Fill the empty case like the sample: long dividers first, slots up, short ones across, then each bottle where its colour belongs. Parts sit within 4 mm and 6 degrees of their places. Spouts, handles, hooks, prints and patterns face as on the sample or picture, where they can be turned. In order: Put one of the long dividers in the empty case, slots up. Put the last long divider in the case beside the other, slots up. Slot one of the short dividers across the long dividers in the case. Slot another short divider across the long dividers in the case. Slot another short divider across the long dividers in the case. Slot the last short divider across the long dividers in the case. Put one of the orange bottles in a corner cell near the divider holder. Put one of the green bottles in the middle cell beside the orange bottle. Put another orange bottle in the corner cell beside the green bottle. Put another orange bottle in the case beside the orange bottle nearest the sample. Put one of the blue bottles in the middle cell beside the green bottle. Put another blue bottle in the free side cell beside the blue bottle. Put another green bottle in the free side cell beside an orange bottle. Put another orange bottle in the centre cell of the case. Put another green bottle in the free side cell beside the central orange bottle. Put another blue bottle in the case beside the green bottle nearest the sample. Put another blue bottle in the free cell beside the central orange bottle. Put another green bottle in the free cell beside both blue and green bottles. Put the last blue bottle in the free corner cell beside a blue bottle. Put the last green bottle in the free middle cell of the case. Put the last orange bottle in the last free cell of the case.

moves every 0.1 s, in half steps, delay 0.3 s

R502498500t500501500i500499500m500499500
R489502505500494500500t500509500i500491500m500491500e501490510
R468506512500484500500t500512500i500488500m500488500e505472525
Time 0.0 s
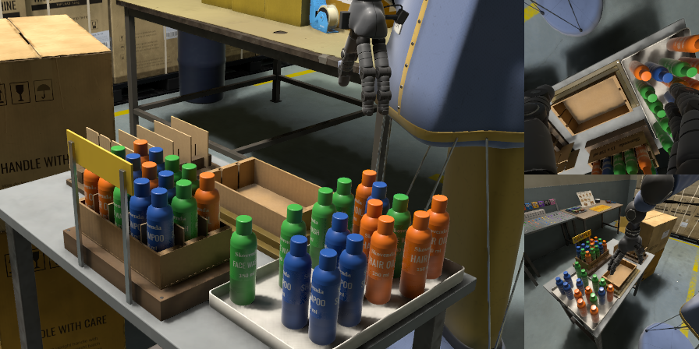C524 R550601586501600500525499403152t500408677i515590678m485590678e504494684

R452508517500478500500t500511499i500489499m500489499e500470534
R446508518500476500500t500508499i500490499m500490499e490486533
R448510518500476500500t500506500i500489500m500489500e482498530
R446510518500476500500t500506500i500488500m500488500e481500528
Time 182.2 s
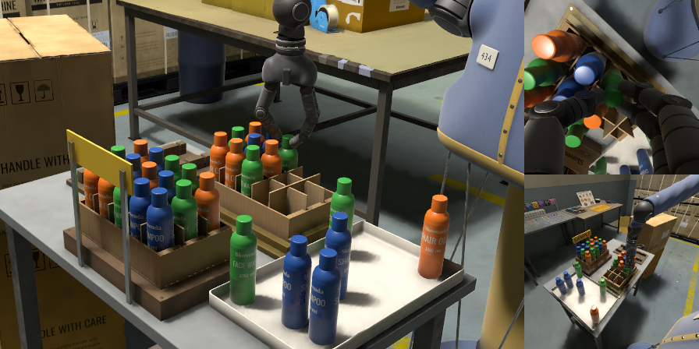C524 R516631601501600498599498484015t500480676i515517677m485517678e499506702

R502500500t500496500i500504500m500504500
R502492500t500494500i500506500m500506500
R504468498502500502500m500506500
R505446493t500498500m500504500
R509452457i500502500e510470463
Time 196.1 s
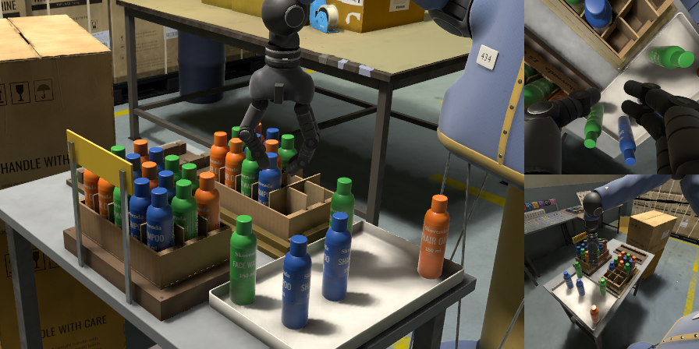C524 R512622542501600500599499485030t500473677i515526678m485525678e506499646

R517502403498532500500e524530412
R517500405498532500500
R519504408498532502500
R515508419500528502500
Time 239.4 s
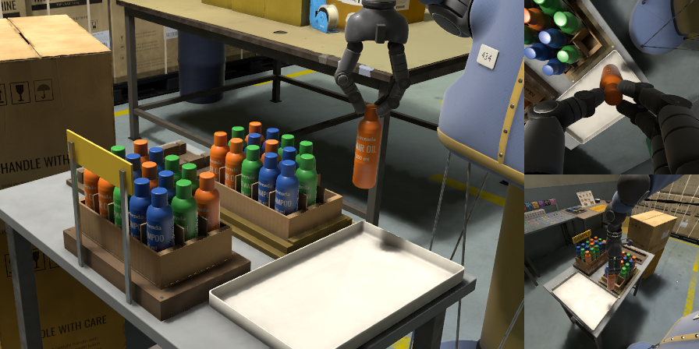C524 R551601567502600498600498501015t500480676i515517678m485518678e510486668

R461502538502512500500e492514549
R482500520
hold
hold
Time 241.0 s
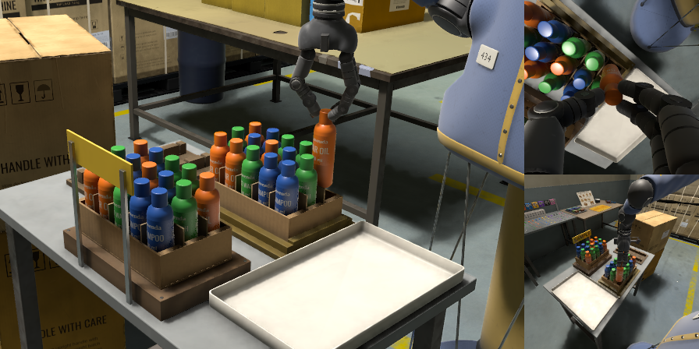C524 R534611583504600498598496481015t500480676i515517678m485518678e503496686

R504550500e481534490
R502532500
R504520500
R502508498
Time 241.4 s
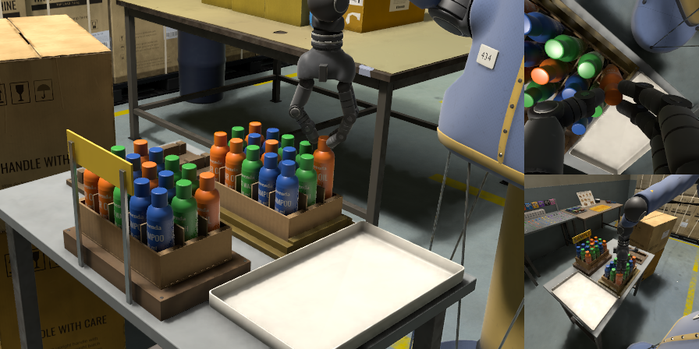C524 R534625583504600499598496481015t500480676i515517678m485518678e498503681

hold
hold
hold
Rt500504499i500497499m500496499
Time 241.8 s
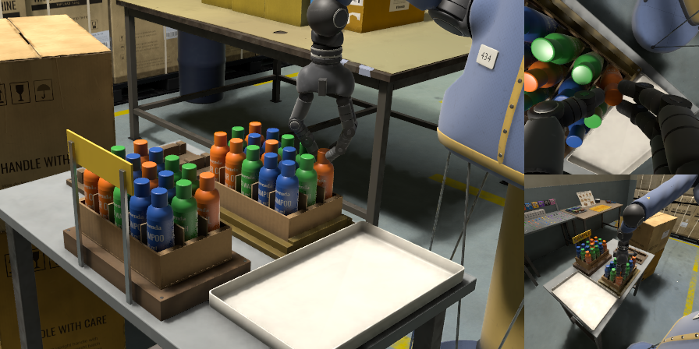C524 R534631583504600498598496481015t500480676i515517678m485518678e496506680

R502496500t500499500i500499500m500499500
Rt500498500i500502500m500502500
R504496500t500498500i500503500m500503500
R504496498t500497500i500504500m500504500
R504490498t500495500i500506500m500507500
R502472498502500504500t500497500i500505500
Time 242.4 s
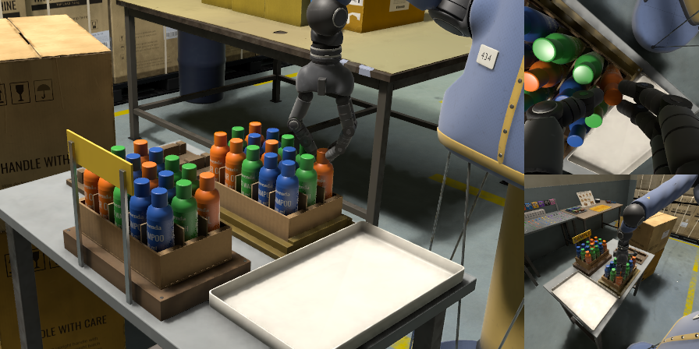C524 R534630583504600498598496481018t500478677i515519678m485519678e496506680

R504450498503500506500t500498500
R511428493m500501500e528452503
R521420488502500502500e532450506
R543432473e526458483
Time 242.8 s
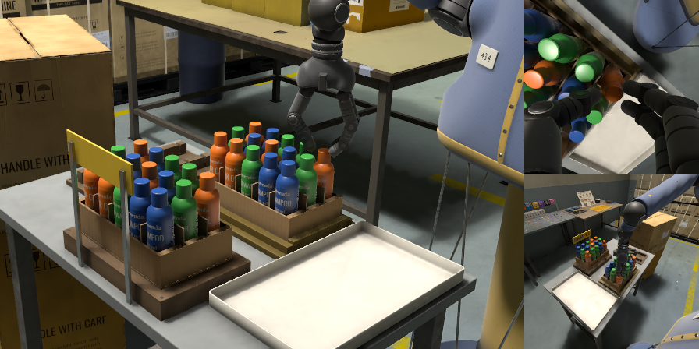C524 R534627583502600499598498481029t500474677i515524678m485525678e497505680

R567452459e521468454
R581468447e520474434
R587476446e520478430
R585480447e520482432
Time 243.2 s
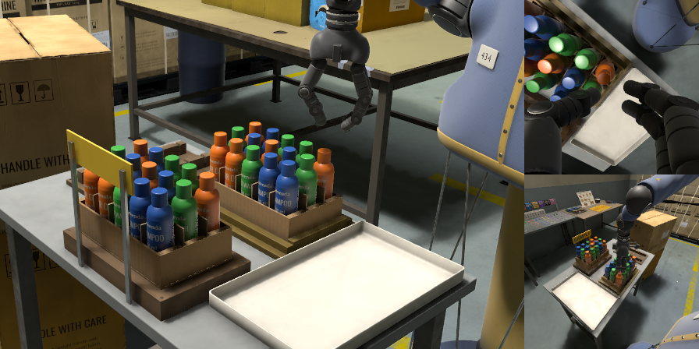C524 R540612579500600499598500481030t500473677i515525678m485526678e504494679

R582480453e521484436
R567484461e516490449
R550488471e510494465
R526492485
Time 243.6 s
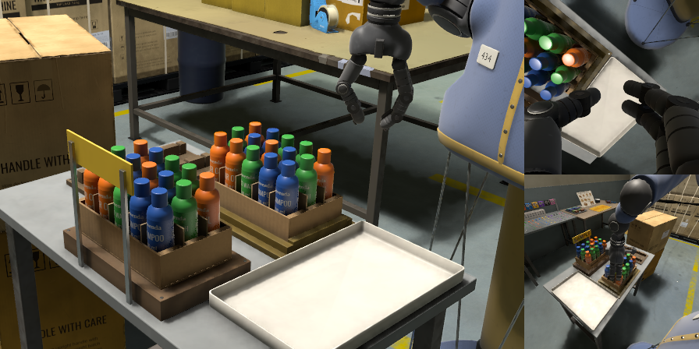C524 R557607569500600500598500481030t500473677i515525678m485526678e509488663

hold
hold
hold
R485504504500512500500
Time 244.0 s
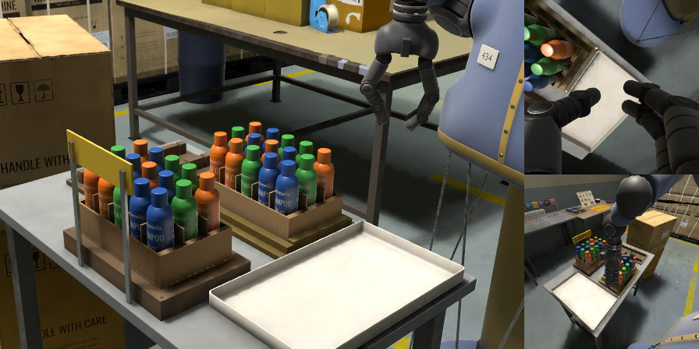C524 R566605564500600500598500481030t500473677i515525678m485526678e513486654

R467508508500526500500
R454512513500534500500
R452512515500536500500
R454512513500536502500
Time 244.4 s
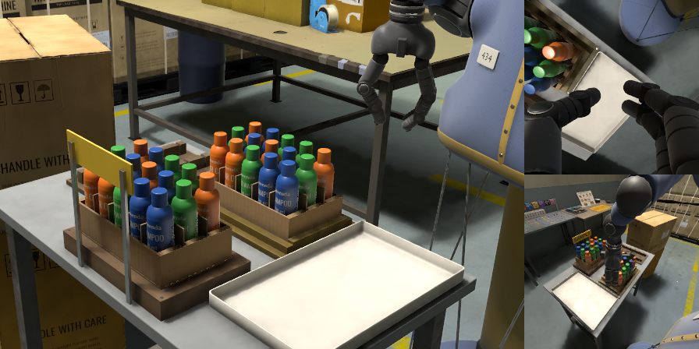C524 R563606564501600500597499475030t500473677i515525678m485526678e512486655

R454510513500534502500e484516530
R454512513500534500500e484516532
R454512513500536500500
R454512515500536502500
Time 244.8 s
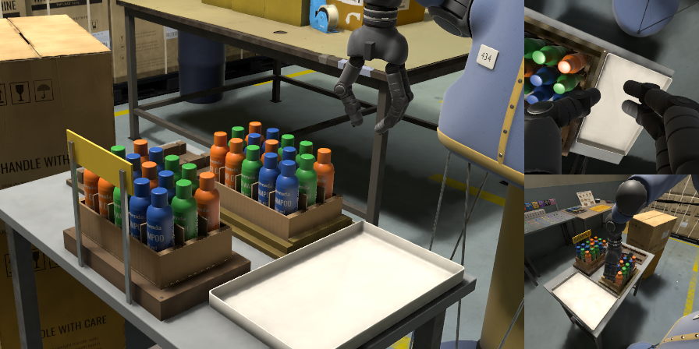C524 R553609567501600500587499451030t500473677i515525678m485526678e507491661

R452512515500536502500
R454510513500534502500
R456510513500536500500
R458514511500536500500
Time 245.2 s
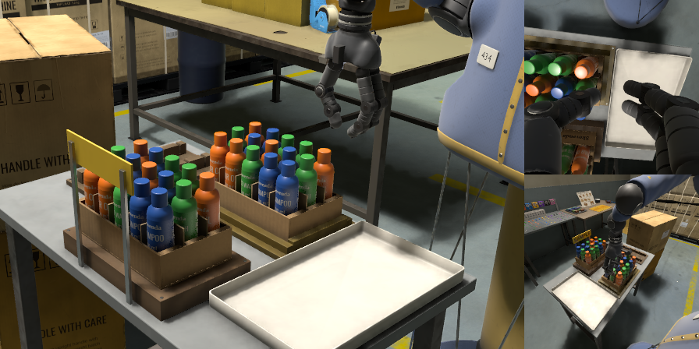C524 R542612570501600499572499430030t500473677i515525678m485526678e504495668

R458518511502536502500e486520520
R465520510502534502500e488518515
R473522507500534502500e486522513
R481528506500532500500e485526508
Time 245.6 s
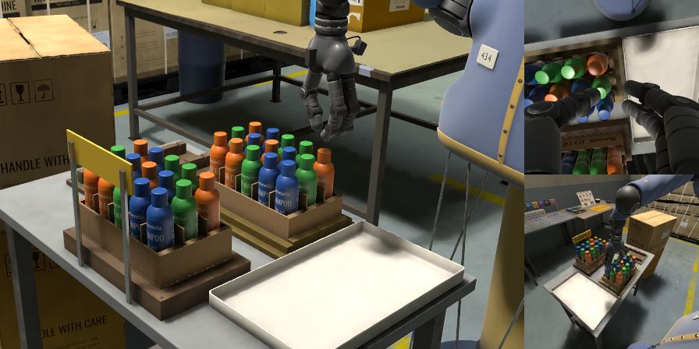C524 R532615573501600499551498414030t500473677i515525678m485526678e500500674

R490528503500526500500
R498518500500516502500
hold
hold
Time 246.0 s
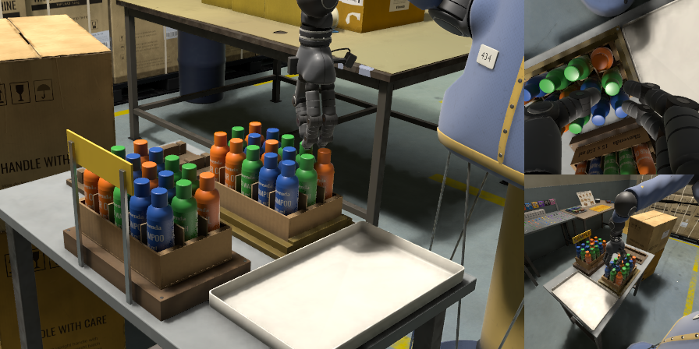C524 R526621575501600499529499404030t500473677i515525678m485526678e498504676

hold
R502514500
R502528500
R502536498
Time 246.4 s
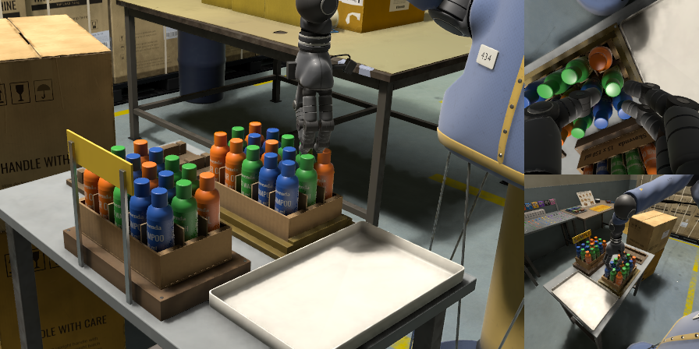C524 R526623575500600499524499403030t500473677i515525678m485526678e497505675

R502532498
R502518498
R504504500
hold
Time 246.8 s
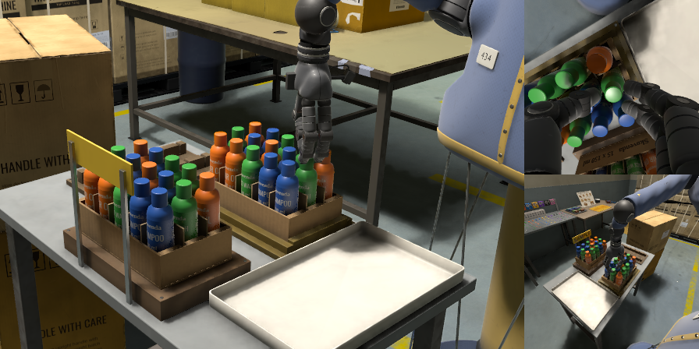C524 R526629575500600499524499403030t500473677i515525678m485526678e495508674

hold
Rt500504500i500496500m500495500
Rt500505500i500495500m500494500
Rt500505500i500495500m500494500
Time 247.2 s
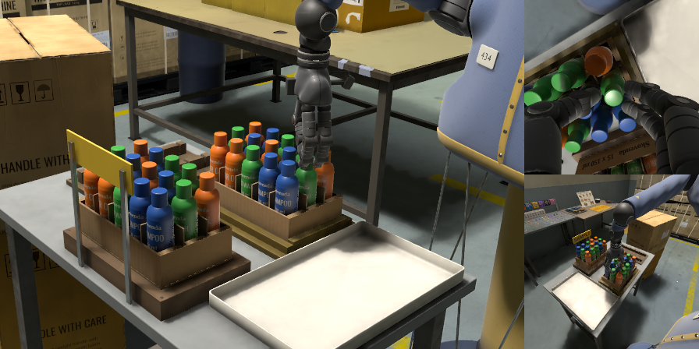C524 R526630575500600499524499403030t500473677i515525678m485526678e494510673

Rt500505500i500495500m500494500
Rt500505500i500495500m500494500
Rt500500499i500495500m500499499
Rt500503498i500499499m500497498
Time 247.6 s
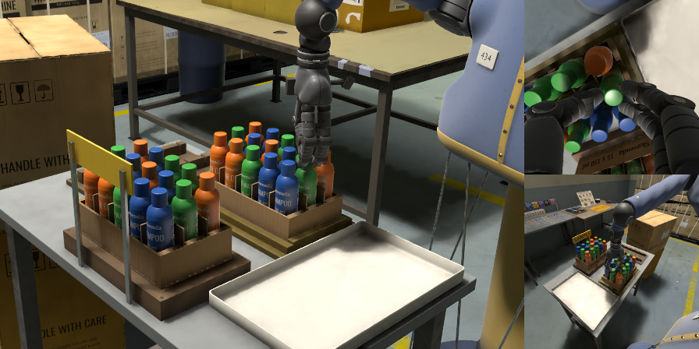C524 R526630575500600499524499403020t500478677i515521678m485520679e494510673

Rt500507497i500497498m500494497
Rt500511497i500495498m500492498
Rt500508498i500496499m500494499
Ri500495498m500494498
R502492498500502500500m500493498
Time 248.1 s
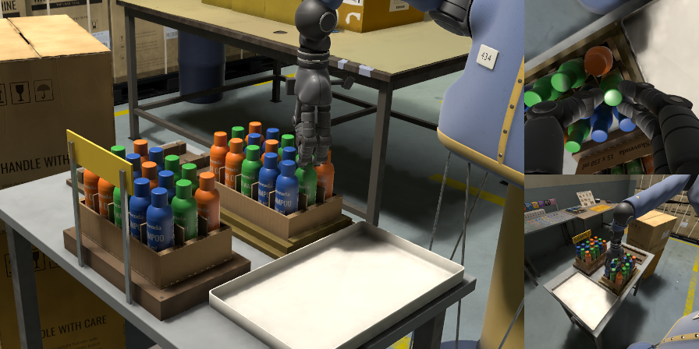C524 R526631575500600499524499403017t500479676i515519678m485518678e494510673

R502488498500504500500
R502490500500510500500
R504496500500514500500t500508497
R504504498500512500500e498504500
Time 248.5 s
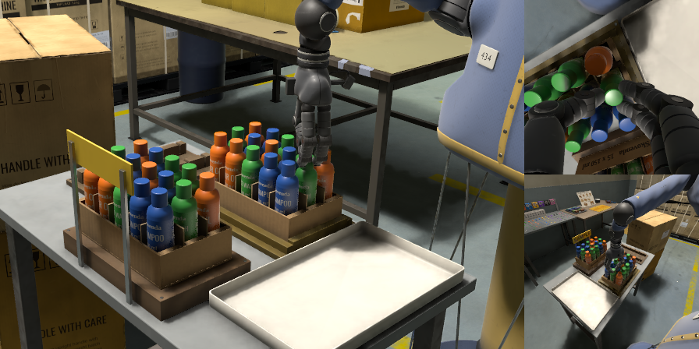C524 R526630575500600499524499403016t500480677i515518678m485518678e495510673

R504508498
Ri500494498m500492497
R502500500
Rt500509497
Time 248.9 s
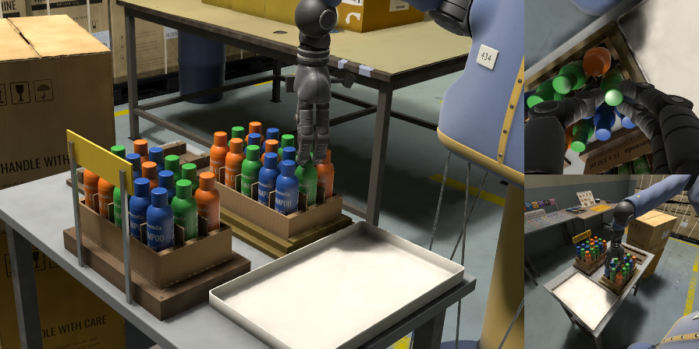C524 R526630575501600499516499401016t500480677i515518678m485518678e495510674

hold
Rt500507497i500495498m500494498
Rt500502499i500498499m500498499
R502496498t500499500i500501500m500501500
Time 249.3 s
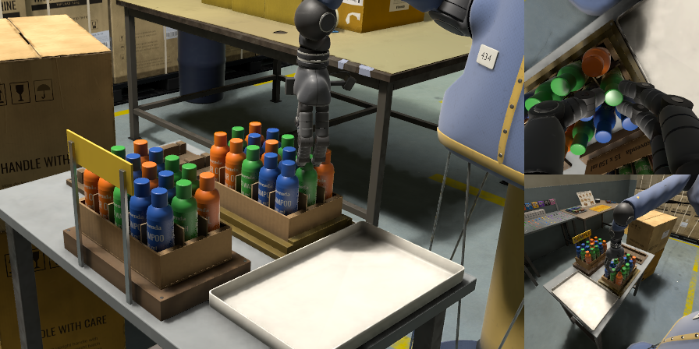C524 R526631575501600499516499401015t500480676i515518678m485518678e494510674

Rt500498500i500502500m500502500
R504494498t500497500i500504500m500503500
Rt500496500i500505500m500504500
R502490500t500495500i500506500m500506500
R502474500t500497500i500503500m500504500
R502450502
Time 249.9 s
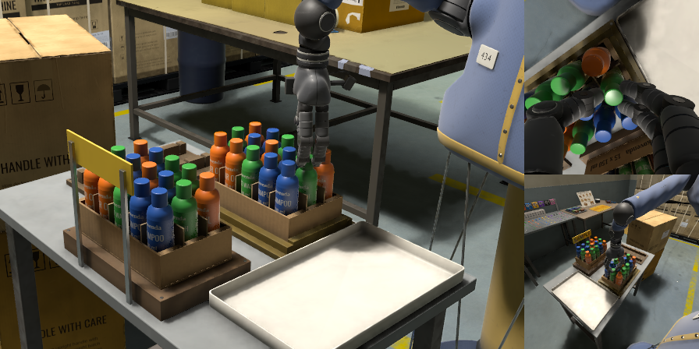C524 R526630575501600499516499401020t500478677i515521678m485520678e495510674

R503424510e521462531
R501410526e527454549
R499426560e521468579
R495450592e514488606
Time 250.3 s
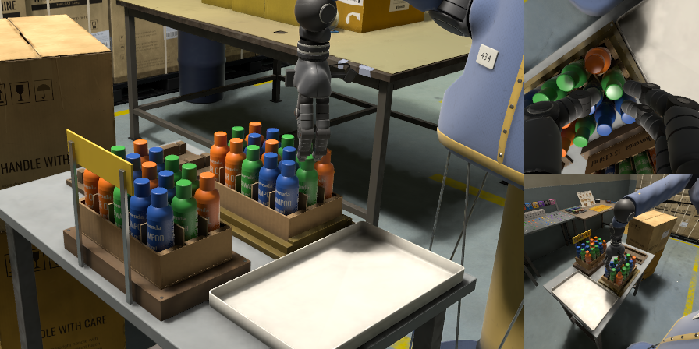C524 R525625575501600499516499401029t500473677i515525678m485525678e496508675

R493468610e515500618
R492474608e521500617
R496480588e533482594
R499482564e544462570
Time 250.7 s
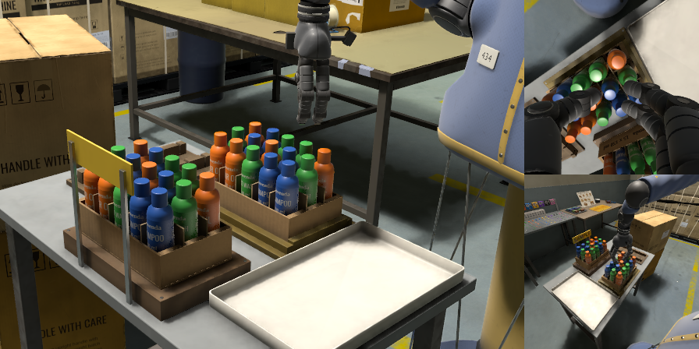C524 R525610587500600498516498401029t500473677i515525678m485525678e500500692

R502488534e532470536
Re511490513
hold
hold
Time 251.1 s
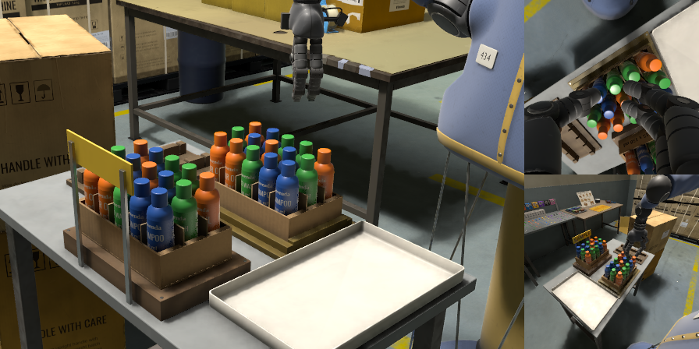C524 R522606606500600498516498401029t500473677i515525678m485525678e507496712

R502498500
hold
R504496500
hold
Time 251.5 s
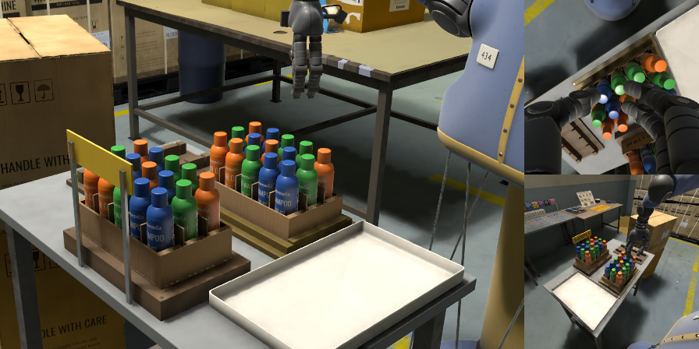C524 R522606607500600499516499401029t500473677i515525678m485525678e509494713

hold
R502496498
hold
hold
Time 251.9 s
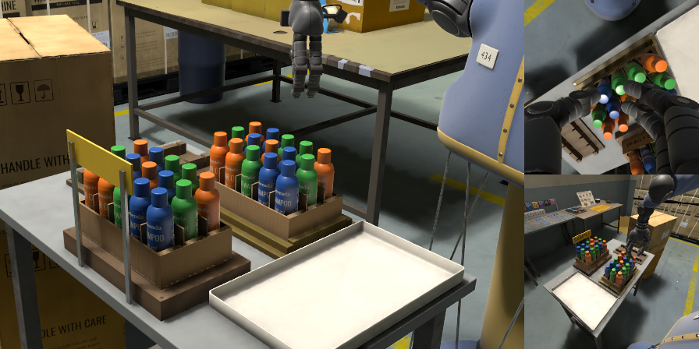C524 R522606608500600499516499401029t500473677i515525678m485525678e509494714

hold
hold
hold
hold
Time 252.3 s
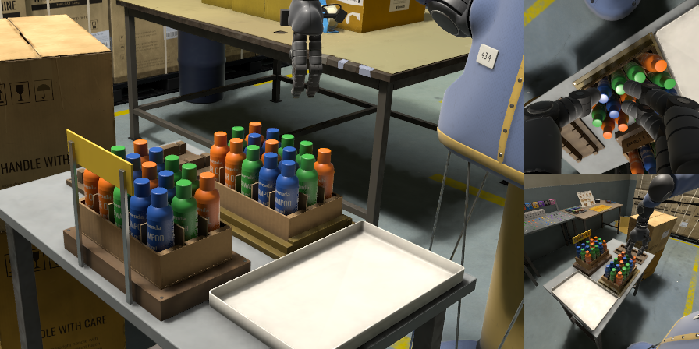C524 R522605608500600499516499401029t500473677i515525678m485525678e509494714

hold
hold
hold
hold
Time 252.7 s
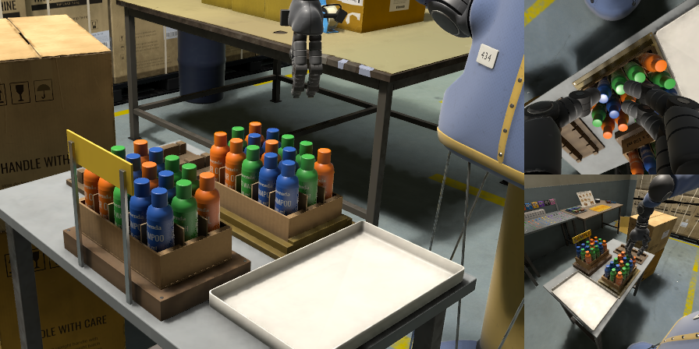C524 R522605608500600499516499401029t500473677i515525678m485525678e509494714

done
